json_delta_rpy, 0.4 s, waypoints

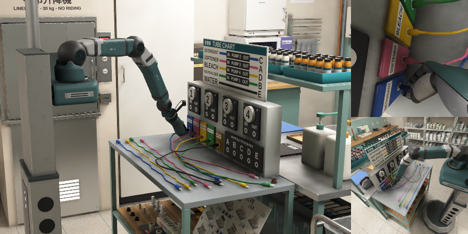R 705 302 53, 66 67 -33, 4 -48 -88, 2, tips 14 35 124, 16 59 125, 7 45 62. Camera -388 -2023 707, 40 89 -22, 91 -41 0

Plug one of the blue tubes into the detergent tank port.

{"arm": {"position": {"x": -1.8, "y": 0.5, "z": 0.0}, "grip": 0.00, "thumb": {"thumb_x": 1.1, "thumb_y": -1.0, "thumb_z": 0.0}, "index": {"index_x": 0.0, "index_y": 0.1, "index_z": -0.9}, "middle": {"middle_x": 0.0, "middle_y": -3.2, "middle_z": 7.2}}}
